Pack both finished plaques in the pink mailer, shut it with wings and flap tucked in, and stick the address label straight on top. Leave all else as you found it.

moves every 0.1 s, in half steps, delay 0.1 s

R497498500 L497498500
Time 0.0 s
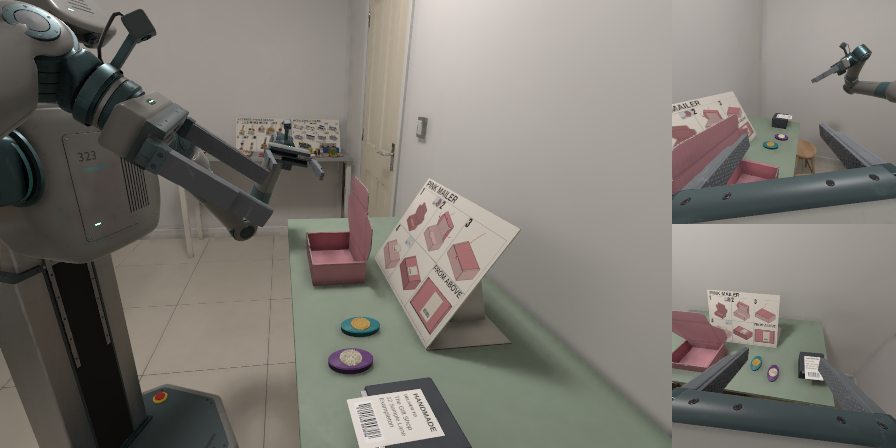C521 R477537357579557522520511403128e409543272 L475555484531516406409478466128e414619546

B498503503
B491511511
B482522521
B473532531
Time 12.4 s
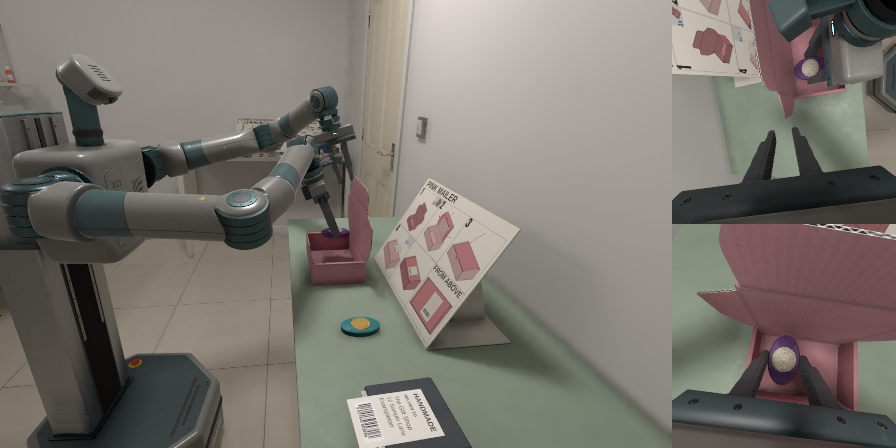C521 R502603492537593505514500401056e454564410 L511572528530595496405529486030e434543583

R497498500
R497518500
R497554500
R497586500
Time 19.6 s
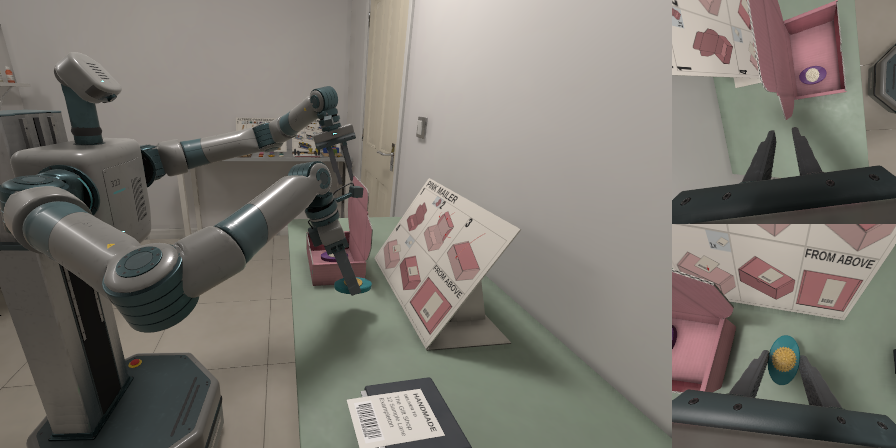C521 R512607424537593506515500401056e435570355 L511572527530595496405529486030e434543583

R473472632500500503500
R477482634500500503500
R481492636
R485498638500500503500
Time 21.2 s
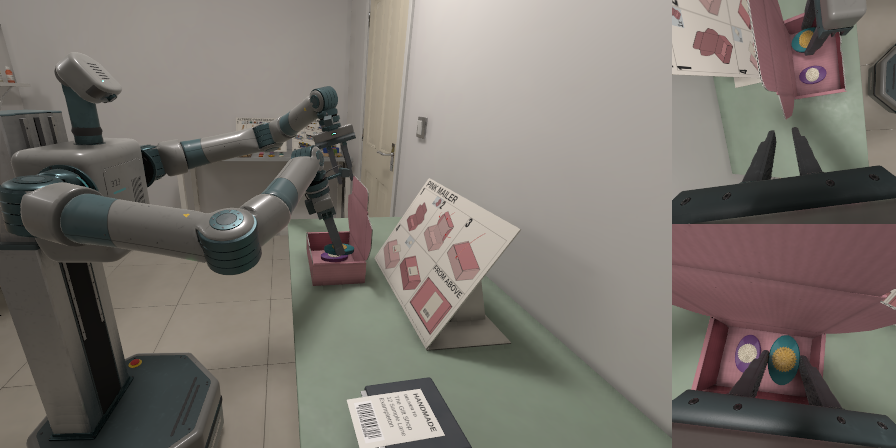C521 R505611472534594505515500401056e452568393 L511572528530595496405529486030e434543584

R496578498
R497552500
R499524498
R499510498
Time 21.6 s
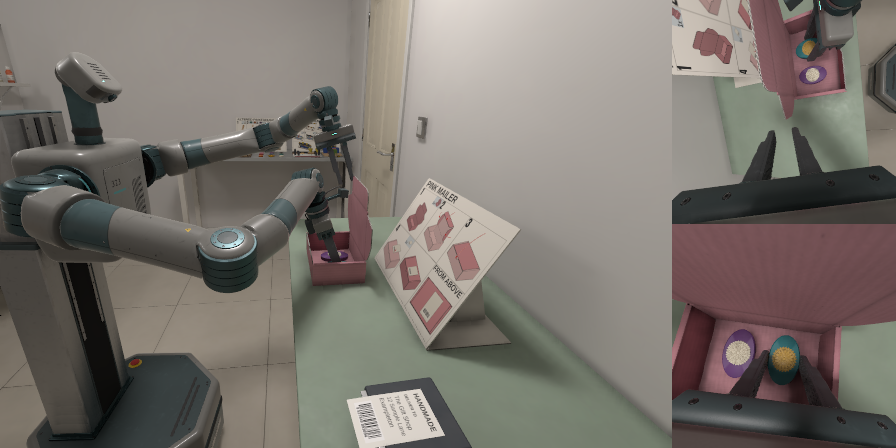C521 R505623472534594505515500401056e450577392 L511572527530595496405529486030e434543584

hold
hold
hold
R497498500500500500514
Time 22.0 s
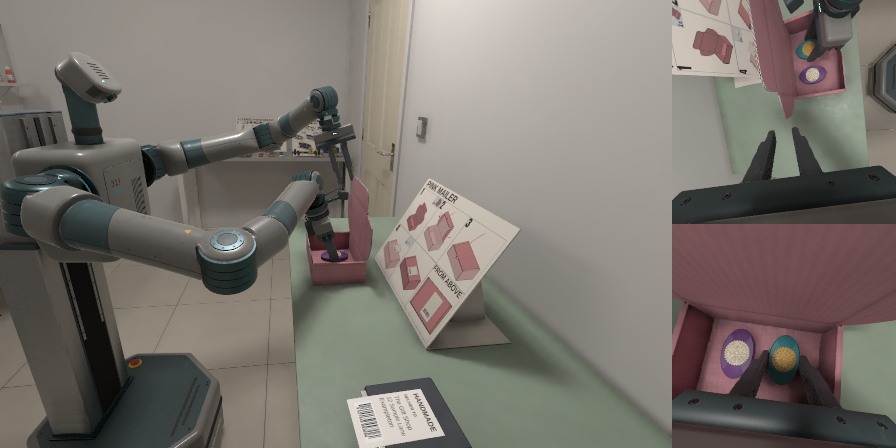C521 R505624472534594505515500401056e450578391 L511572527530595496405529486030e434543584

hold
hold
hold
R496492498
R492460496498496501500
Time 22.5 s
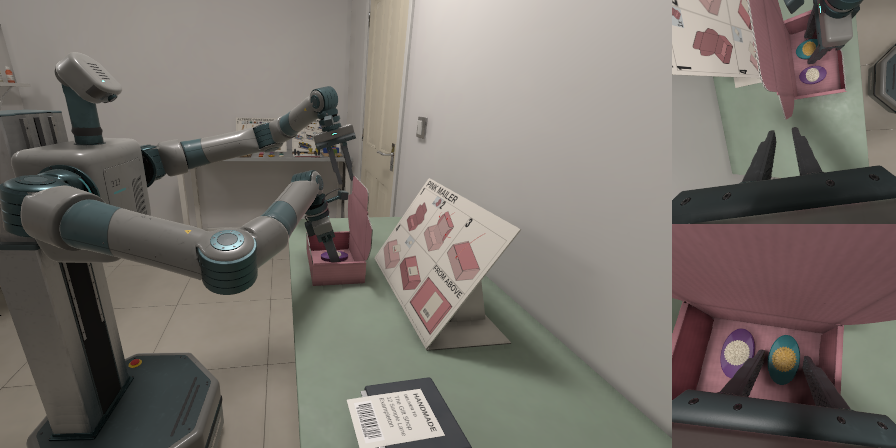C521 R505624472534594505515500401070e450578391 L511572527530595496405529486030e434543583

R485424494498488501494
R482402491497476503500
R481402487494464505495
R487410482494456505500
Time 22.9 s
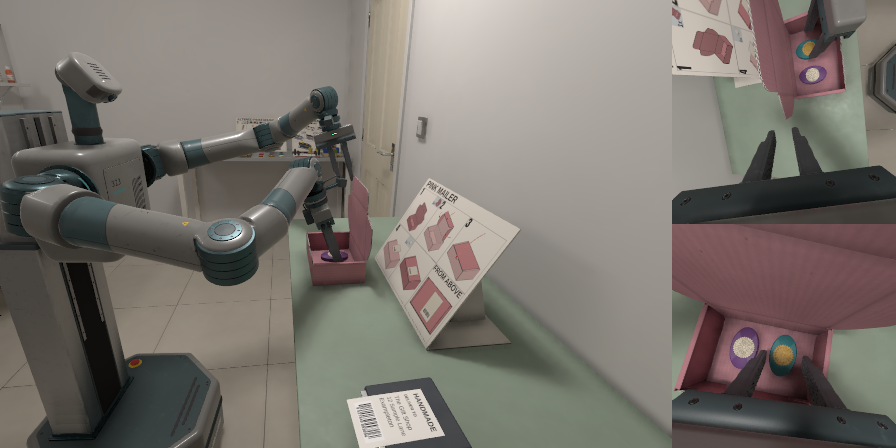C521 R503613471533594507523499403060e451572390 L511572527530595496405529486030e434543583

R494416477492454506496
R501422470492452506500
R507428465492452506496
R513432460494452505500
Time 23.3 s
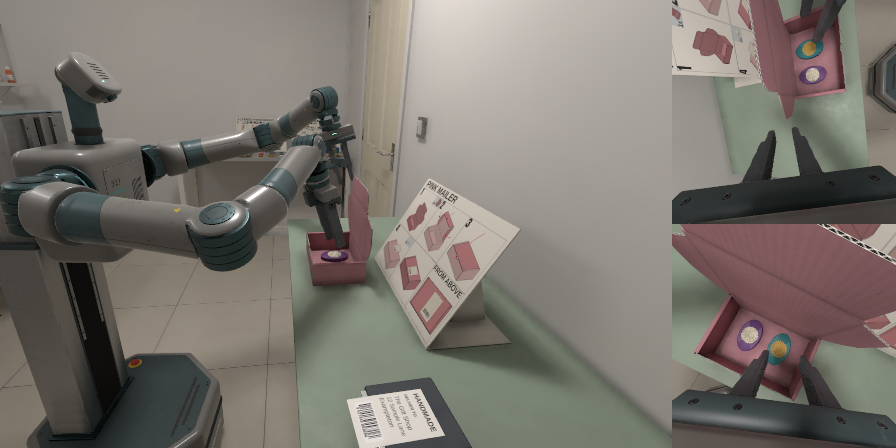C521 R503600467527596511547496412052e450563388 L511572527530595496405529486030e434543584

R518436456494452505496
R521436454494452505500
R523438452493452504496
R523436452493452504500e495450497
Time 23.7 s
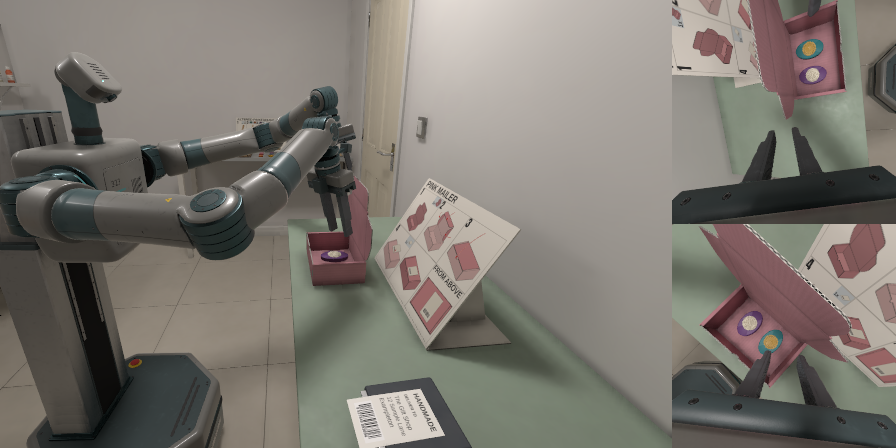C521 R506589460521597514570495428044e449557385 L511572527530595496405529486030e434543584

R523438452493452504496e494438502
R524438451494452505500e494436505
R524442454492452506496e496444517
R529450463492452506500e497440531
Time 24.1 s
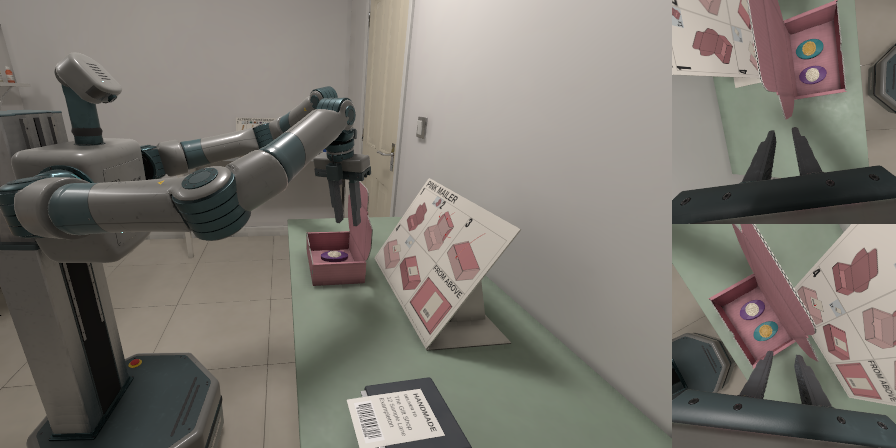C521 R510580452514598515587495450036e448547384 L511572527530595496405529486030e434543584

R529462473491452505500e500446544 L499500498498500501500
R531474484493452504500e507462555 L501504489499500511500
R530484496493452504496 L505508475497502521500e522484445
R530496501493452504500 L508510462496502529500e527470423
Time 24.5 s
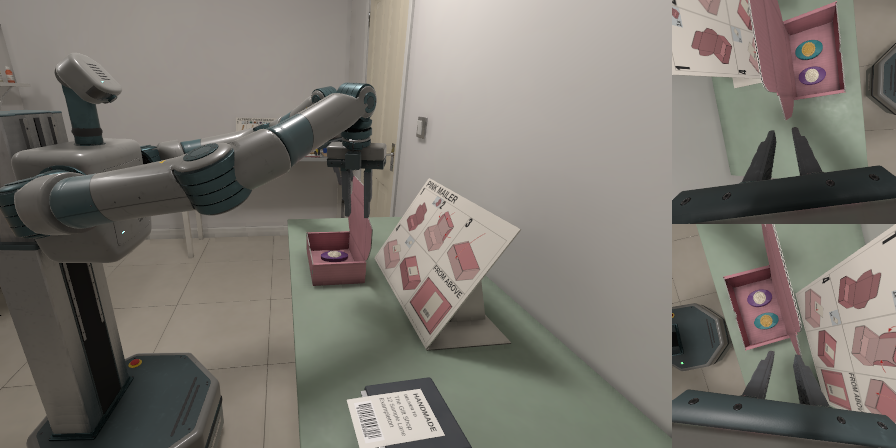C521 R516573448507599513597497476032e448538389 L511572527527596495405526486030e435543583

R531506506493452504500 L509512458496500532500e526466413
R533508511493452504500 L509510458496500532500e527470402
R530510514493454504500 L508510462497500531500
R520506512494468502500 L504506473498500523500
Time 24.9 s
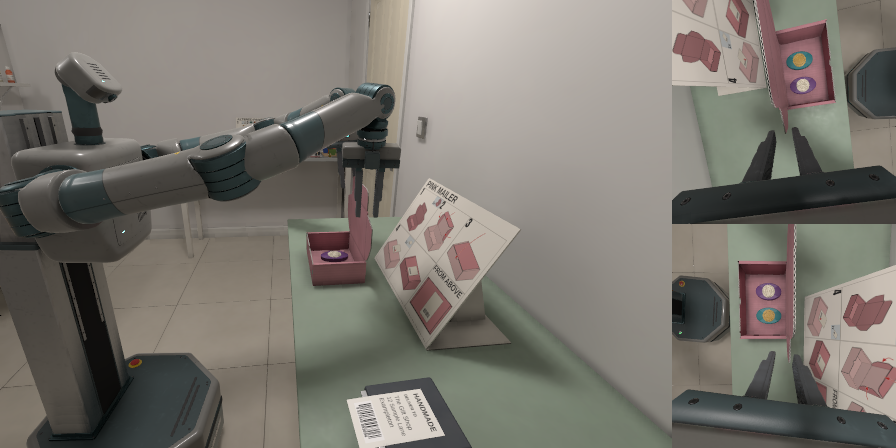C521 R521574449500599511600499503032e450536401 L513574520509599492401508486030e439538570

R511504507497482500497
R501500502499494498497
R497498500
R494498500499500498500
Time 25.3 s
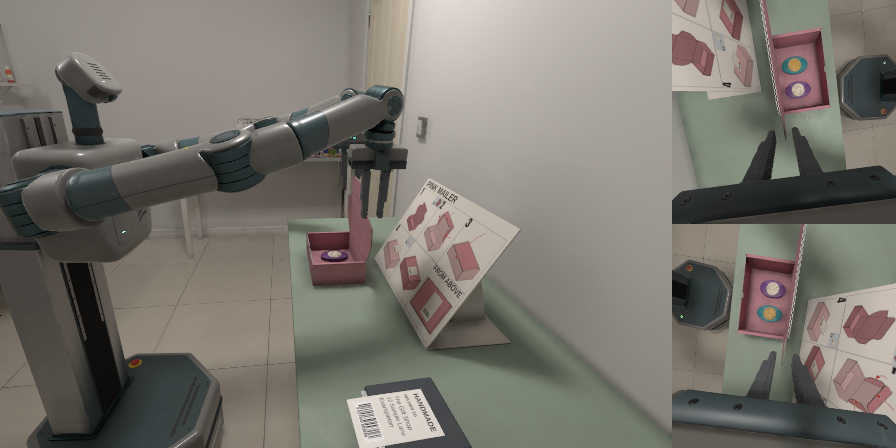C521 R524575451498600509599500515029e451535411 L514575518501600492401500486030e442536560

hold
hold
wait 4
R494498500
R493498498 L494498500
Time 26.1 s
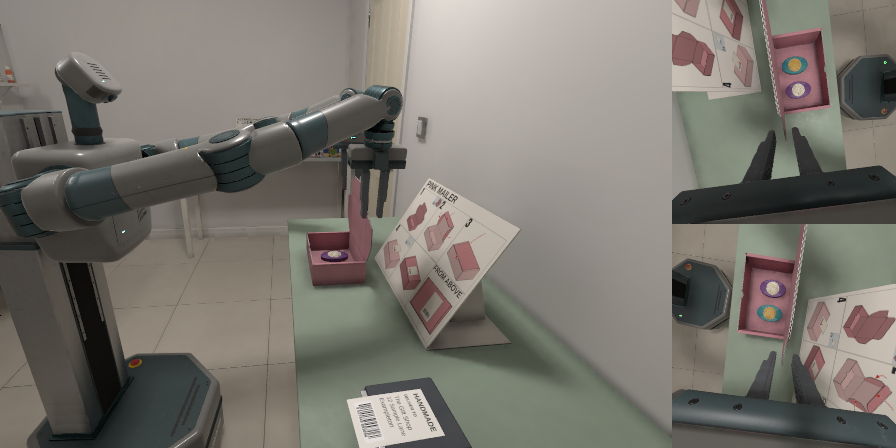C521 R524575451499600509599500514029e451535411 L514575518501600492401500486030e441536560

hold
hold
hold
hold
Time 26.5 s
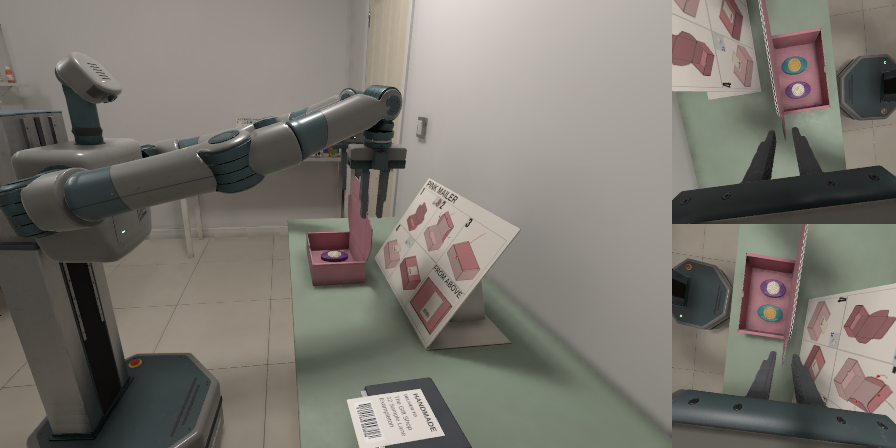C521 R523575450499600509599500514029e451535410 L514575517501600492401500486030e441536561

R494536502500500500497 L497534497500500500496
R493568504500500500493 L496568493500500500493
R493578504500500500494 L498576491500500500494
R497558503 L499558493
R495528504 L497528497
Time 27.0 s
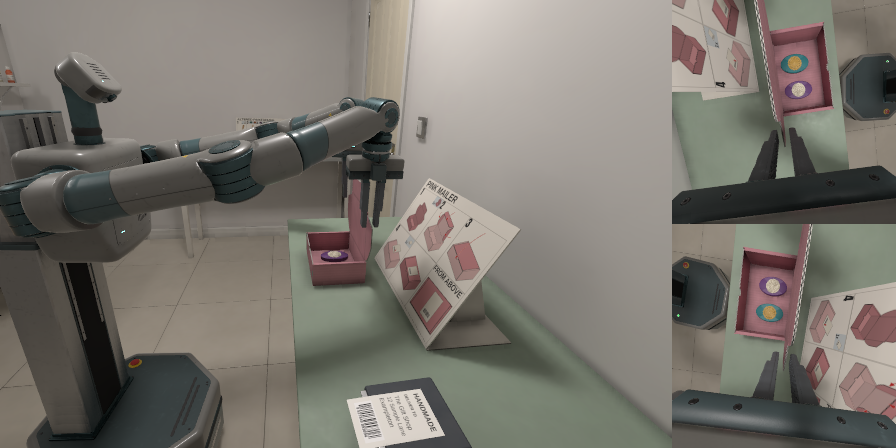C521 R523583451499600508599500514020e451540406 L514583517501600492401500486020e442541563

hold
R494500500
hold
R496500498500500500493 L497500500500500500493
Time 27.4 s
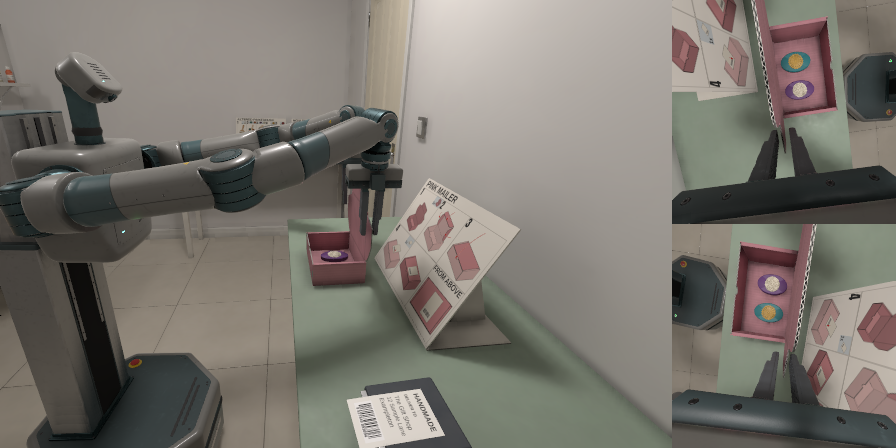C521 R523587451499600508599500514020e452542404 L514587516501600492401500486020e442543564

hold
L497498500
R497498500500500500495 L497496500500500500495
hold
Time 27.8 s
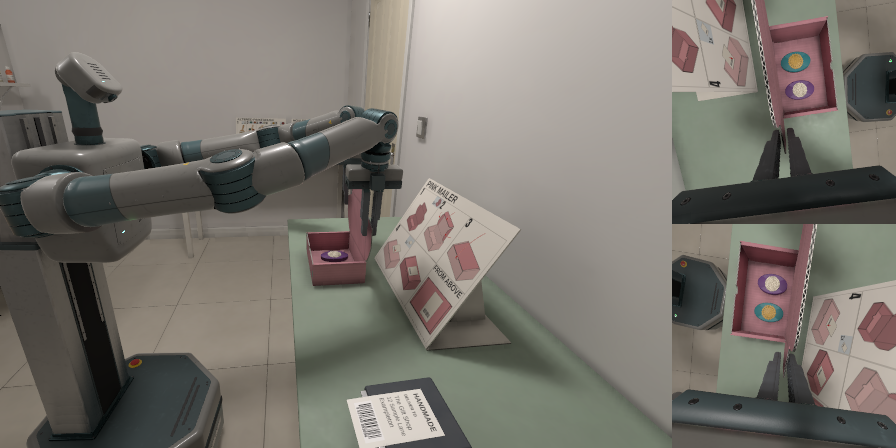C521 R523587451499600508599500514013e452543404 L514587516501600492401500486013e442544564

R497498500500500500497 L497498500500500500497
hold
hold
R496498501500504500500 L496498498500498500500
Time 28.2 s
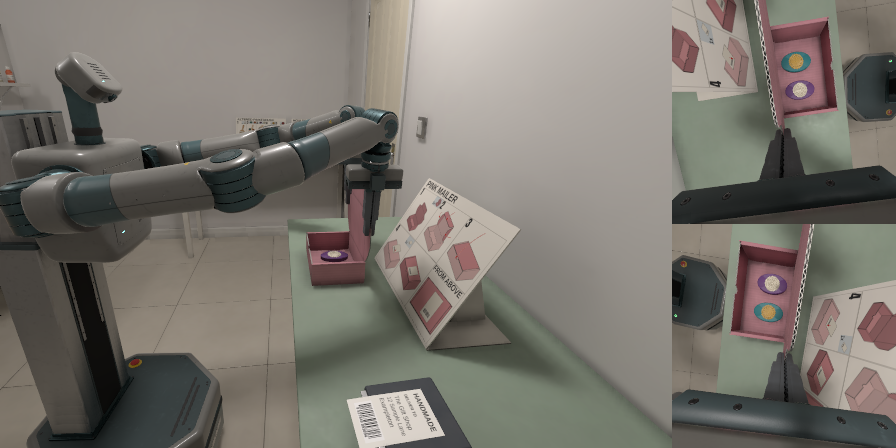C521 R523587451499600508599500514002e452543404 L514587516501600492401500486002e442543564

R492498499500516500500 L493498498500484500497
R489498499500532500504 L487498497500468500500
R484498500500544500500 L486498496500456500500
R483498501500548500500 L483498496500452500504
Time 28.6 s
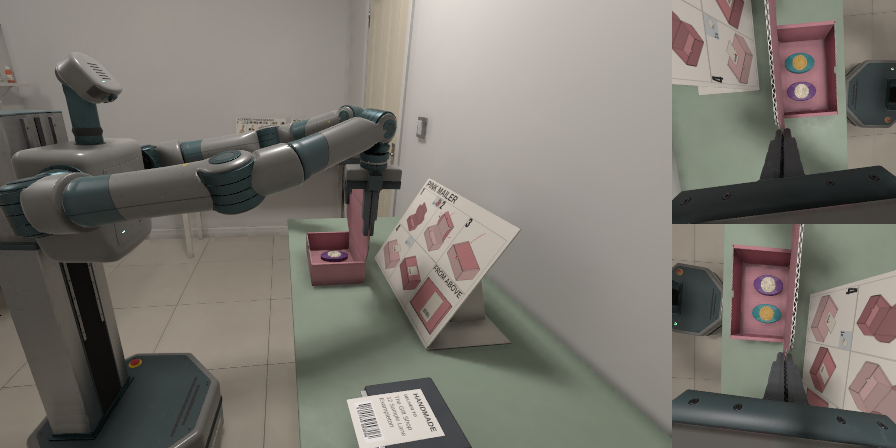C521 R522587451500600509600500504002e452543403 L513587516502600492403500476002e442544565

R484498503500550500500 L485498494500450500500
R484498503500550500500 L485498494500450500500
R485498504500552500500 L486498493500448500500
R484498506500552500500 L486498493500448500500
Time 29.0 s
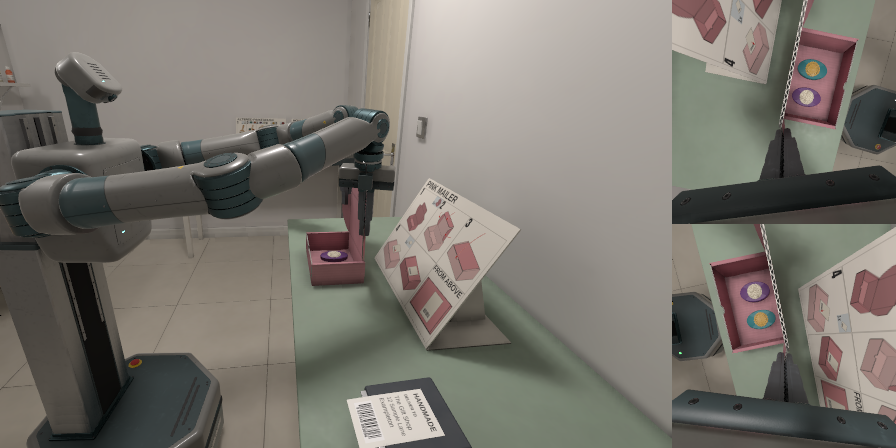C521 R520587451502600508597500476002e451543399 L511587515505600493414500450002e441544568

R484498506500552500500 L487498490500448500500
R484498506500550500500 L487498490500450500500
R485498507500550500500 L488498489500450500500
R486498509500550500500 L488498489500450500500
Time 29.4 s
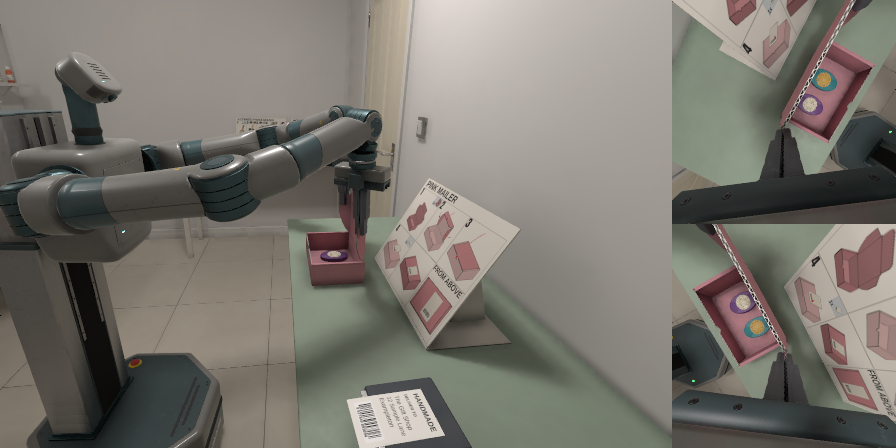C521 R518587452505600507586500449002e451544396 L509587514507600494432501427002e441544569

R488498510500552500500 L490498488500448500500
R488498510500552500500 L491498486500450500500
R488498510500550500500 L491498486500450500500
R489498512501550502500 L493498485500450500500
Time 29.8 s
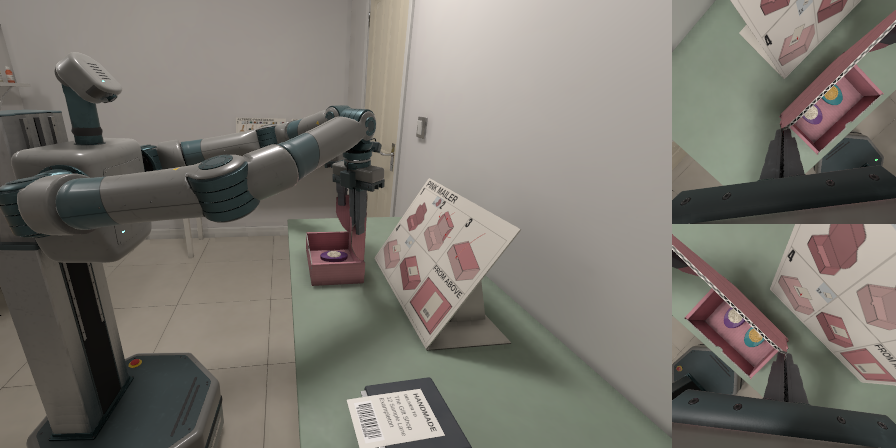C521 R516587453507600506567500426002e450544395 L508587512508600497455501410002e441543569

R491498511501550502500 L493498485500450500500
R490498513500550500500 L493498485499450498500
R489498512502550496500 L491500486499450496500
R483500511502548490500 L487502485499452490500
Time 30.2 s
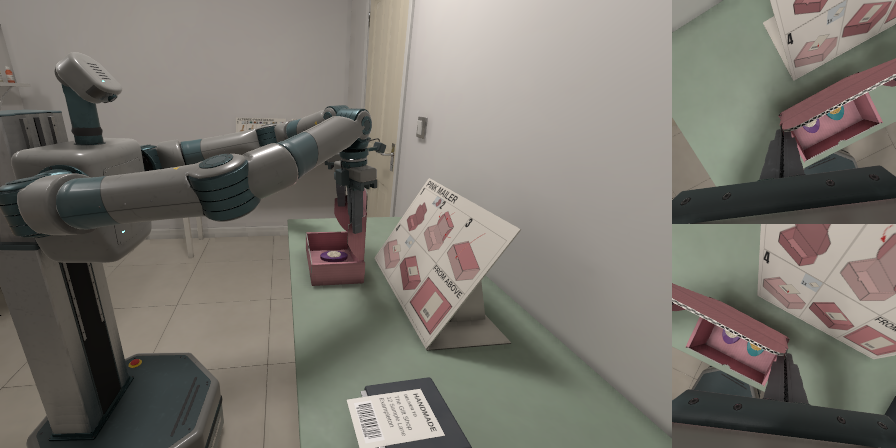C521 R515587455508600504544500410002e450543395 L507587510509600499483500401002e441543567

R478504511506544482500 L483504486500456482500
R474506509508540475500 L477508485501460473500
R468510506509532467500 L473512486500468466500
R466514503510526463500 L468516487501474460500
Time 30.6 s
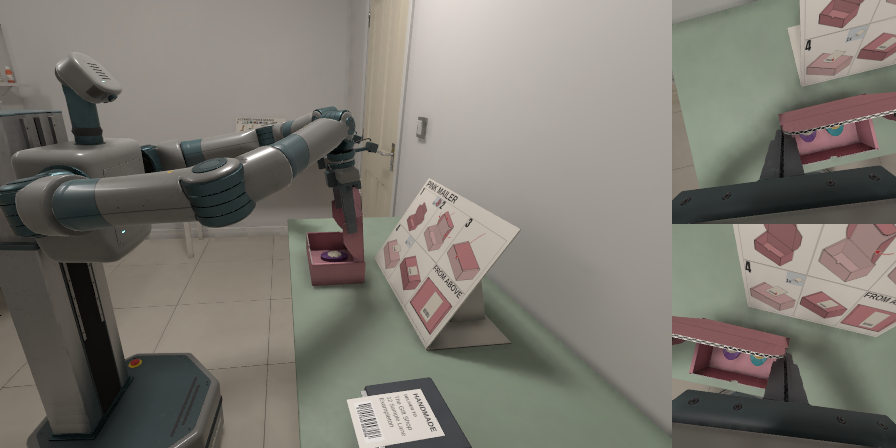C521 R512588456520598503520499402002e449544390 L505588508520598503508501400002e440542570

R464518501511516457500 L465520490501484455500
R465522498508508454500 L464524494504492452500
R465526498509502451500 L465526496506498451500
R466528497506500451500 L465530496506500451500
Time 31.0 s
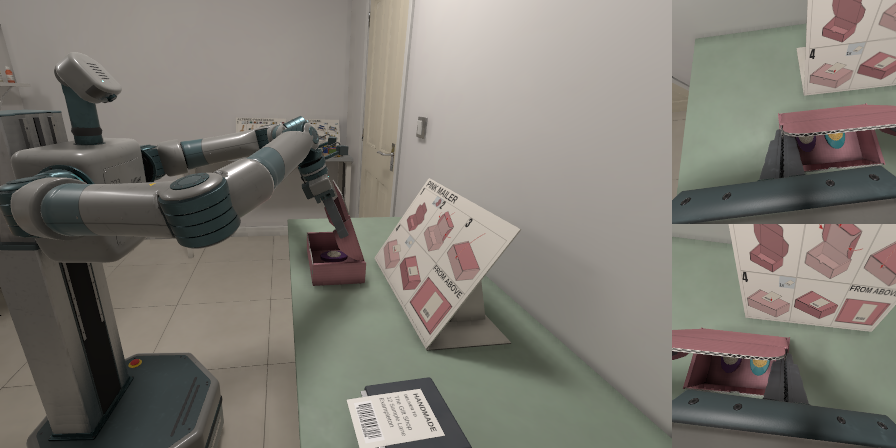C521 R507592456545589506511501401002e446548377 L500591507545589507517499402002e437544578

R468530496506500451500 L468532496506500451500
R469532497507500450500 L471534496507500450500
R472536498507500450500 L473536496507500450500
R476538499506500451500 L476538496507500450500
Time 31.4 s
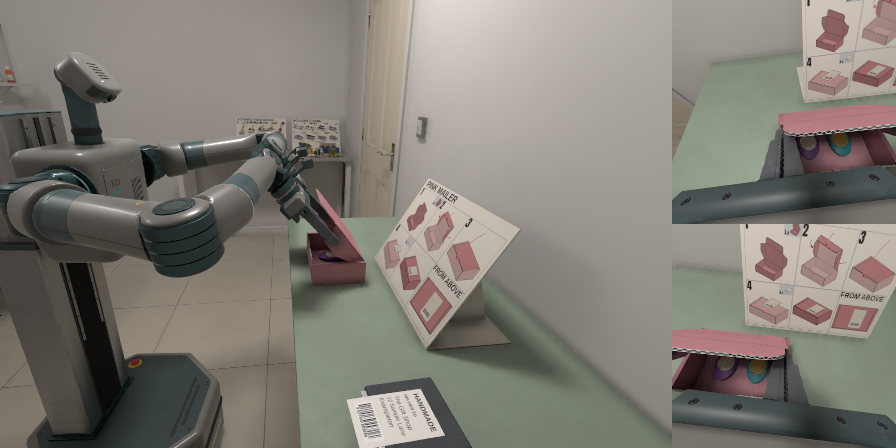C521 R502597456569572509511502401002e442556367 L495597506568572510517498401002e436549582

R479538500506498451500 L479540497507500450500e511546485
R482536500505498454500e487578485 L482538497507500452500e513530478
R487526500506498466500e492556491 L487528497503500466500e513512478
Re495528497 L492514499501500483500e507502486
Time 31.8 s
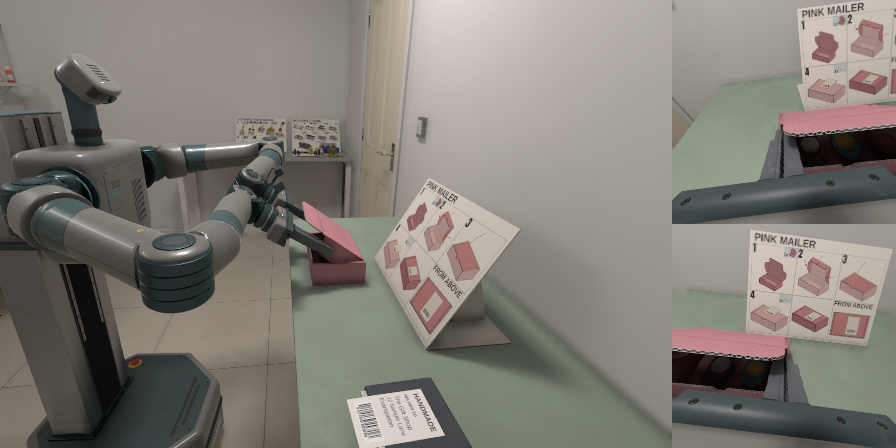C521 R499603455586550512512502401002e440568363 L492603505586549513516497401002e438556581

R494502502
hold
R497498503500500500500
hold
hold
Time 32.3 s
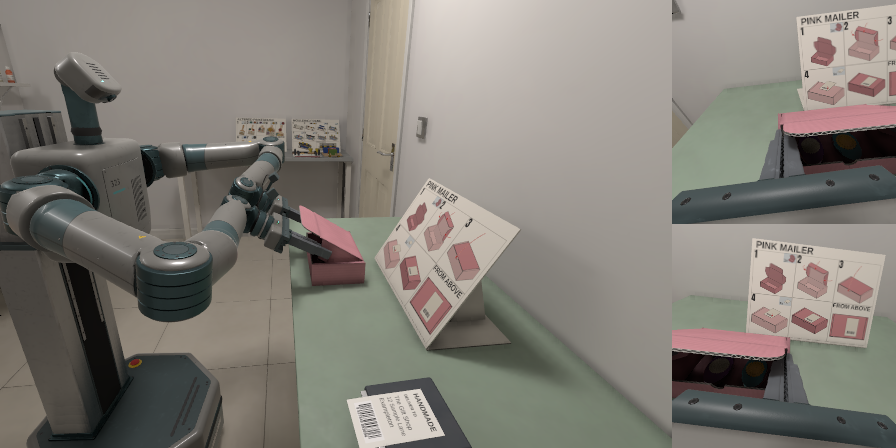C521 R498605455588545512512503401002e439571362 L491604505588545513516497401002e438556579

R498498501500500500490 L500500500500500500518
hold
hold
hold
L480488501e500476500
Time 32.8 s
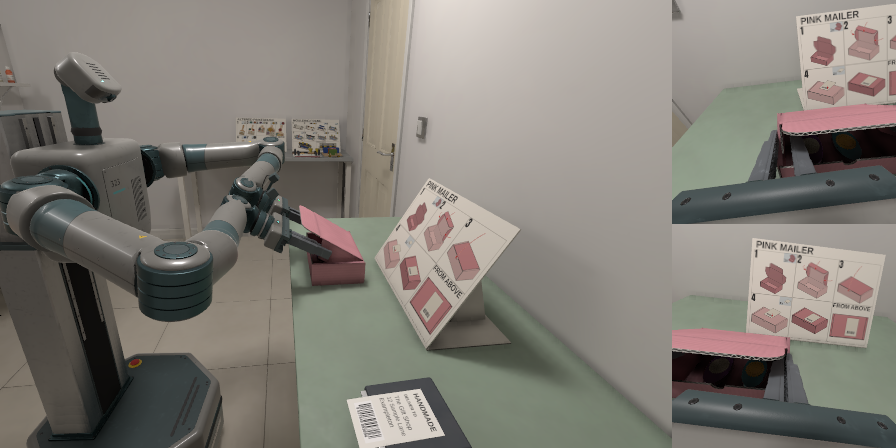C521 R498604455588546512512503401002e440571363 L491605505588545513516497401020e438556579

L447470502498502501500e495430488
L433462522497510505500e473404527
L438466557493520514500e434418605
L466476581488528520503e398452664
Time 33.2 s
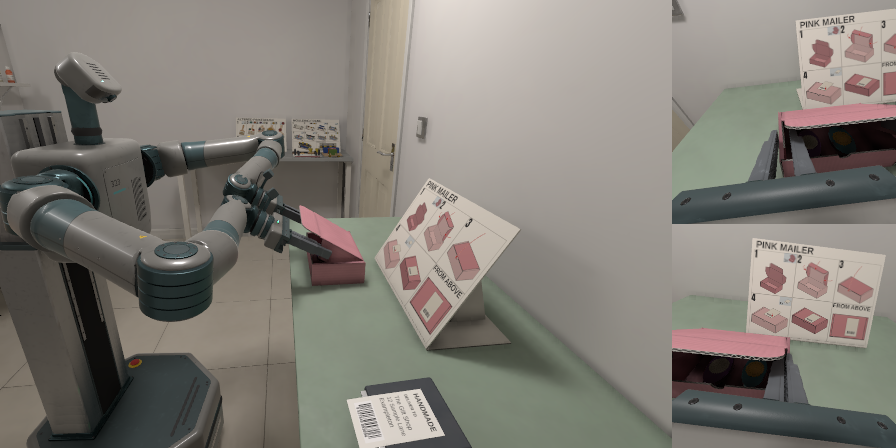C521 R498604455588546512512503401002e440571363 L486601505588546511514496401020e438548579

L493480579485534523500e378476678
L522478552484538524507e383488650
L549472519482540523500e406486605
L567468493482540523508e435484565
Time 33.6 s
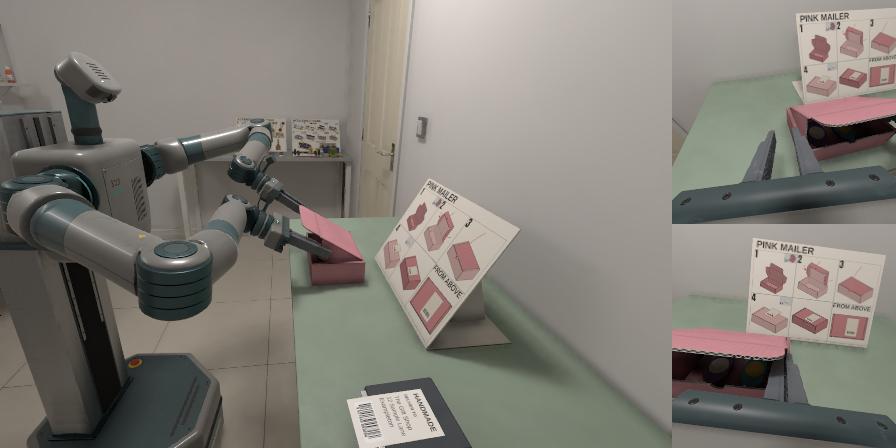C521 R498604456588546512512503401002e440571363 L483598517583556493498490401030e421541604

L575466481482540523500e459478535
L576468473482540523508e482478510
L572474468481538521500e499478493
L563482460481538521515e516486479
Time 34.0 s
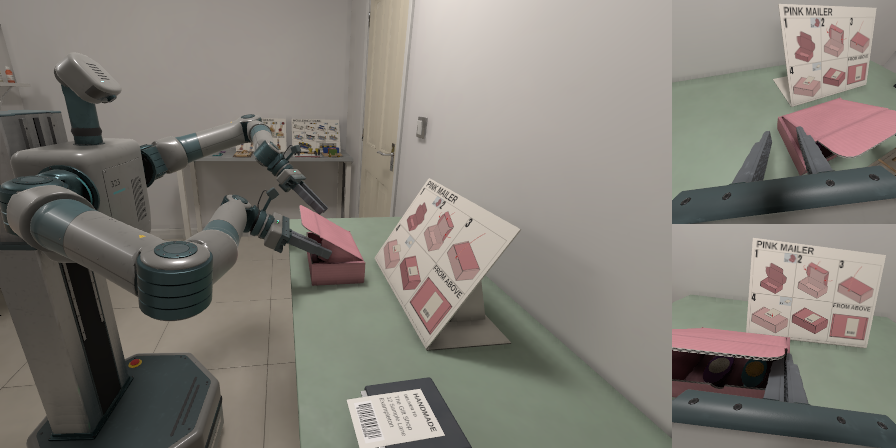C521 R498604455588546512512503401002e440571363 L494594516570565470478480405046e412537612

L552492453481538521500
L542502447481538521515
L532508439481538521500
L525514437484538521515
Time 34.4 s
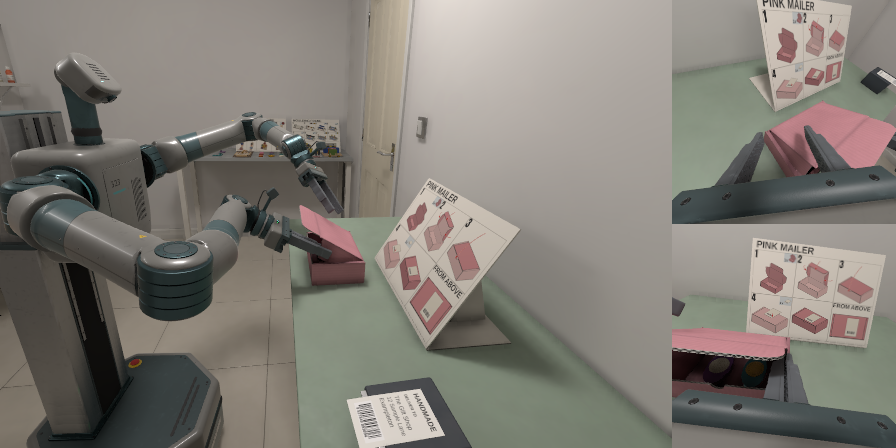C521 R498604455588546512512503401002e440571363 L504593509553569450462466414076e415536608

L523516434484538521500
L520520434484538521515
L519520432481538521500
L516522435483536520505
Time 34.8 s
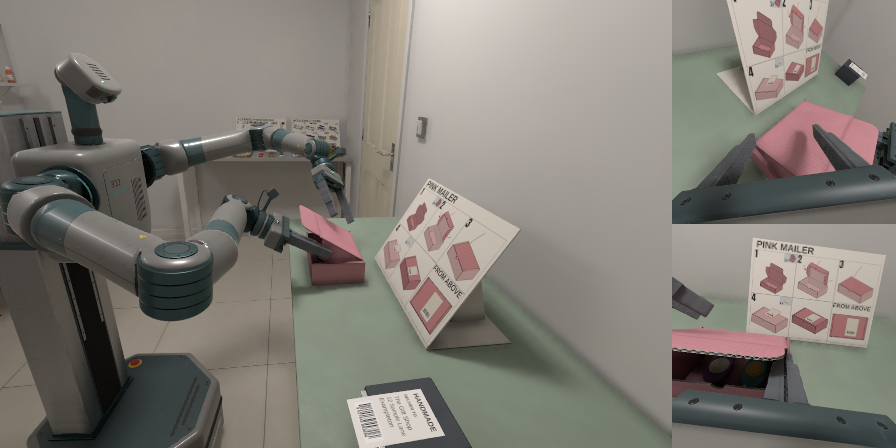C521 R498604455588546512512503401002e440571363 L509596499532569435450454427106e425547600

L511526439484528516500
L505534444491520511500
L500544448
L498540457
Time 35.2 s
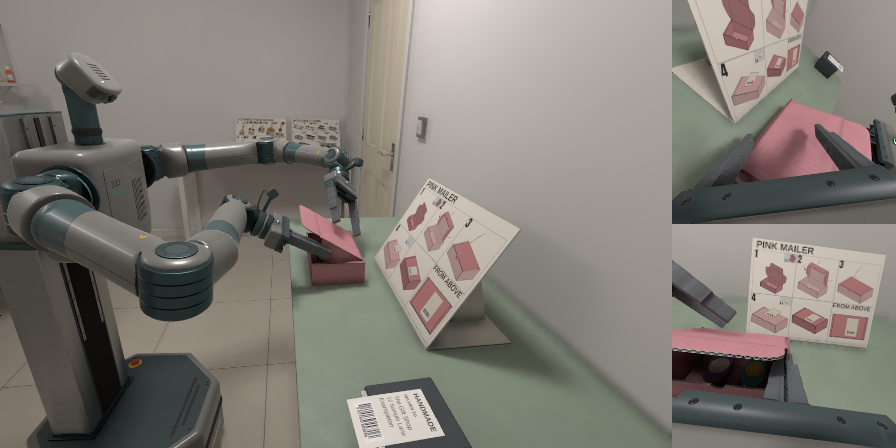C521 R498604455588546512512503401002e440571363 L511600489512565425444442441111e433558589

hold
R498498501500500500518 L497510487500500500497
hold
hold
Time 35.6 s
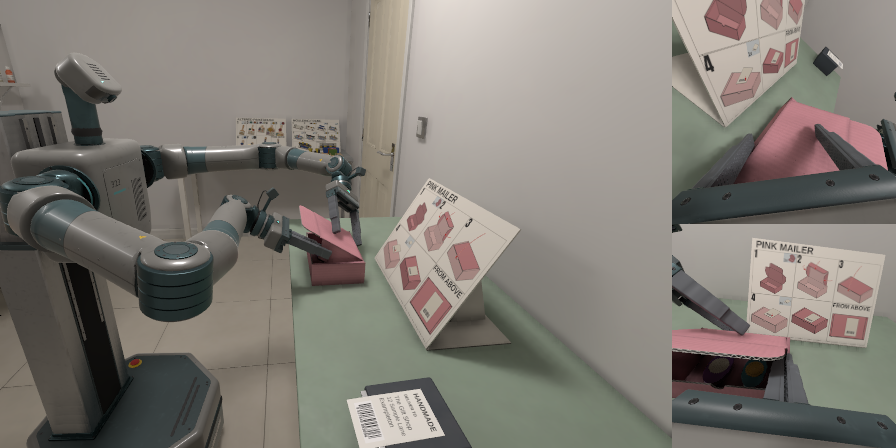C521 R498604455588546512512503401003e440571363 L512605484511565424443442442111e436561585

hold
R477488498
R442468494
R408452499500500503500e505474503
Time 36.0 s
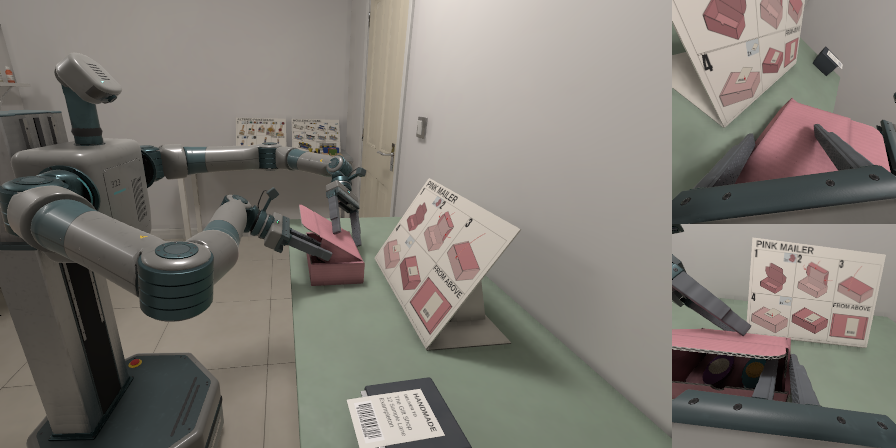C521 R498604455588546512512503401020e440571363 L512605483511564424443441442109e436561585

R390444512496498508500e518454527
R389442530496498514497e532438554 Le500496497
R398440546494498518500e537400576
R422440566494498521490e535362591
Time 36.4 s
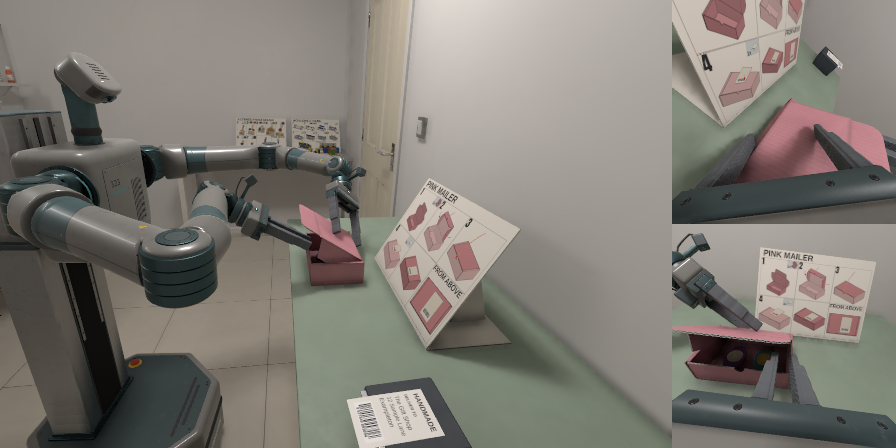C521 R482596456586549513513503401019e442565365 L512605483511564424443441442109e436561585

R454438585494500521500e531352602
R483438601494500521492e524376610
R499438611494500521500e522412610
R503448594496498517500e513442591
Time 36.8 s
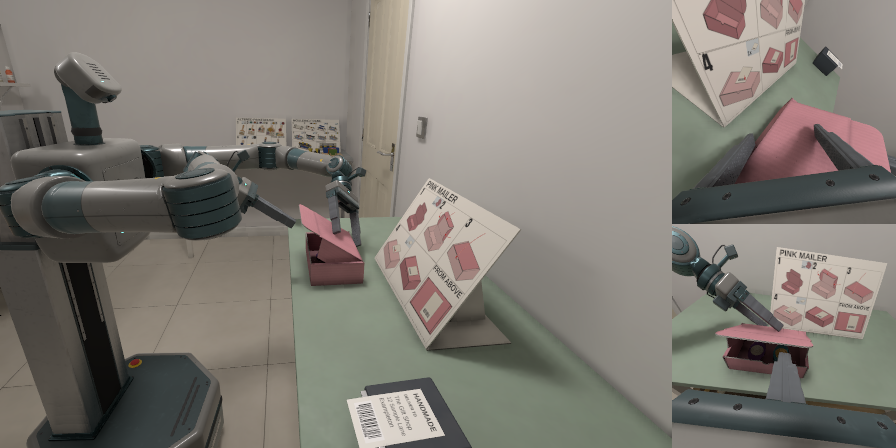C521 R473587469581558512514501401000e447544382 L512605483510564424443441442109e436561585

R500466560
hold
hold
hold
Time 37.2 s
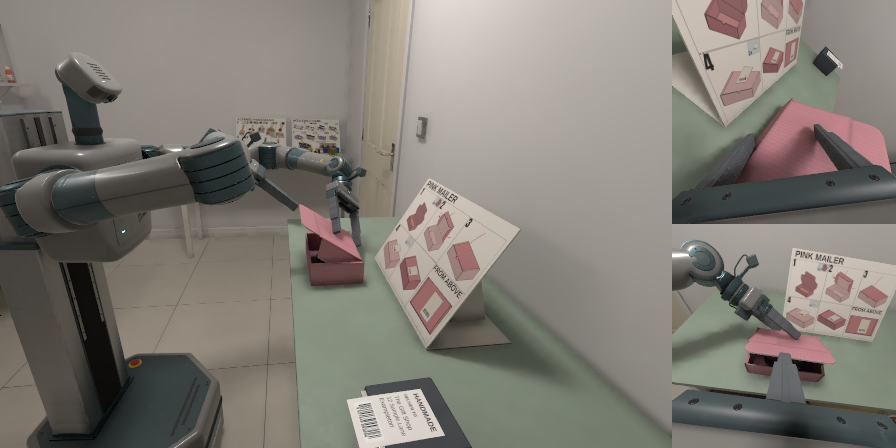C521 R473580481576564511514500401000e448536393 L512605484510564424443441442109e436561585

R500498500500500500500
hold
hold
R504510499
